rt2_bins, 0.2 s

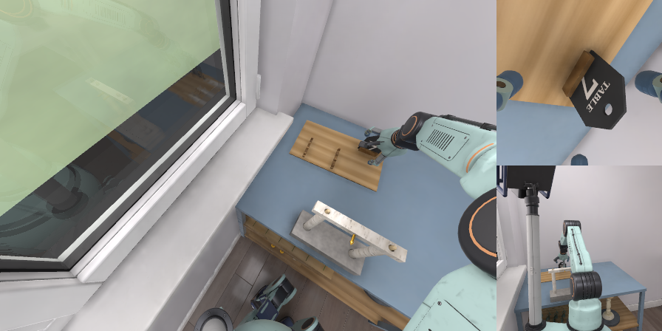R 638 298 106, 45 20 -87, 79 36 49, 106, tips 0 -61 147, 53 30 147, -53 31 147. Base. Head 54 60. Camera 17 264 656, 29 40 -87, 81 -59 0

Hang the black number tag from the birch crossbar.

0 129 128 127 128 128 128 64 128 128 128 128 128 128 128 128 128 128 128 128 128 128
